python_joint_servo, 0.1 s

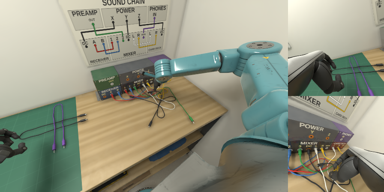R joints 104 65 -109 117 48 -82 121, 513 -366 95, 15 11 -98, 53 -85 -2, 7, tips 15 31 124, 15 62 125, 6 44 74. L joints 31 54 -31 130 17 -69 78, 525 242 119, 38 -28 -88, -90 -32 -29, 12, tips 17 -28 107, 17 -66 108, 6 -44 74. Torso joints 272. Base. Head -33 45. Camera 150 -44 509, 59 -39 -71, -55 -84 0
right.servo_j([1.816, 1.136, -1.906, 2.041, 0.831, -1.437, 2.114])
right.gripper.move(0.007)
right.move_thumb(0.015, 0.031, 0.124)
right.move_index(0.015, 0.062, 0.125)
right.move_middle(0.006, 0.044, 0.074)
left.servo_j([0.538, 0.940, -0.541, 2.276, 0.295, -1.205, 1.358])
left.gripper.move(0.012)
left.move_thumb(0.017, -0.028, 0.107)
left.move_index(0.017, -0.066, 0.108)
left.move_middle(0.006, -0.044, 0.074)
torso.move(0.272)
base.move(0.000, 0.000, 0.000)
head.move(-0.577, 0.785)

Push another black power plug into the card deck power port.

right.servo_j([1.794, 1.111, -1.918, 2.062, 0.797, -1.427, 2.090])
right.move_index(0.015, 0.063, 0.125)
left.servo_j([0.537, 0.940, -0.541, 2.275, 0.295, -1.204, 1.358])
base.move(0.000, 0.000, 0.001)
head.move(-0.579, 0.785)
